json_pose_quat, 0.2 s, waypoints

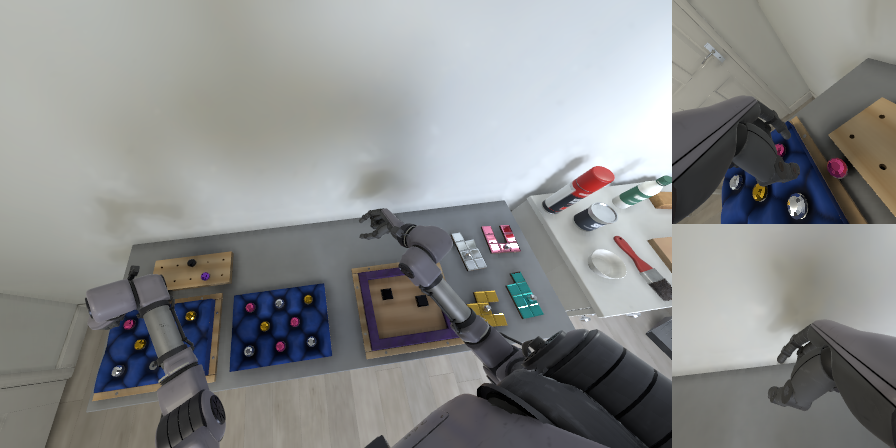R 438 -271 152, 39 63 -67, 79 -61 -11, 22, tips 15 21 125, 23 72 126, 5 43 74, -11 40 66, -27 38 59. L 593 429 87, 0 1 -100, -44 -90 -1, 23, tips 15 -20 125, 23 -73 126, 5 -44 74, -11 -40 66, -27 -38 59. Base. Camera 214 -33 802, 39 -23 -89, -52 -85 0
{"right": {"position": [0.438, -0.271, 0.152], "rotation": [0.222, -0.829, -0.385, -0.339], "gripper": 0.022, "thumb": [0.015, 0.021, 0.125], "index": [0.023, 0.072, 0.126], "middle": [0.005, 0.043, 0.074], "ring": [-0.011, 0.040, 0.066], "little": [-0.027, 0.038, 0.059]}, "left": {"position": [0.593, 0.429, 0.087], "rotation": [0.003, -0.974, 0.226, 0.000], "gripper": 0.023, "thumb": [0.015, -0.020, 0.125], "index": [0.023, -0.073, 0.126], "middle": [0.005, -0.044, 0.074], "ring": [-0.011, -0.040, 0.066], "little": [-0.027, -0.038, 0.059]}, "base": [0.000, 0.000, 0.000]}

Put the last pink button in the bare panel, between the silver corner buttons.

{"right": {"rotation": [0.223, -0.829, -0.385, -0.339], "index": [0.022, 0.072, 0.126], "middle": [0.005, 0.044, 0.073], "ring": [-0.011, 0.040, 0.065]}, "left": {"position": [0.602, 0.405, 0.068], "rotation": [0.007, -0.990, 0.140, 0.027], "thumb": [0.015, -0.021, 0.125], "index": [0.023, -0.072, 0.126], "little": [-0.027, -0.037, 0.059]}}
